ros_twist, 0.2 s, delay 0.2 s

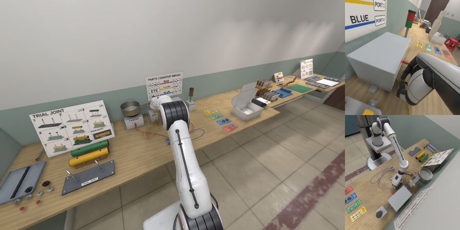R 807 -228 39, 35 -1 -94, -3 -100 0, 0, tips 24 52 155, 26 79 157, 9 64 89, -14 61 79, -31 59 72. Base. Camera 20 118 707, 71 -35 -61, -44 -90 0

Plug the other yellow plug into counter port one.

twist: {linear: {x: 0.002, y: 0.003, z: 0.001}, angular: {x: 0.00, y: 0.00, z: 0.00}}
gripper: {position: 0.000}
thumb: {thumb_x: 0.005, thumb_y: 0.010, thumb_z: -0.006}
index: {index_x: 0.005, index_y: -0.009, index_z: -0.010}
middle: {middle_x: 0.000, middle_y: 0.000, middle_z: 0.000}
ring: {ring_x: 0.000, ring_y: 0.000, ring_z: 0.000}
little: {little_x: 0.000, little_y: 0.000, little_z: 0.000}
cmd_vel: {linear: {x: 0.000, y: 0.000}, angular: {z: 0.00}}
